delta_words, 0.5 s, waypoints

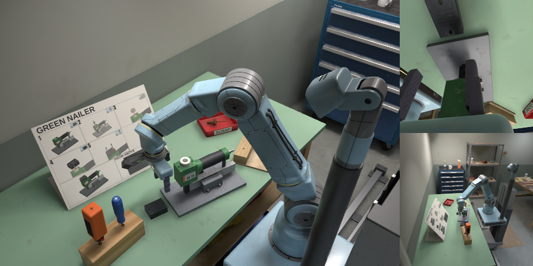R -139 888 852, 1 100 0, -53 1 85, 60. Base. Camera 1016, 0 64 77, 100 0 0

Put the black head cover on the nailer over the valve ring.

R left 33 down 78 near 19 tipaway 0 B500500500
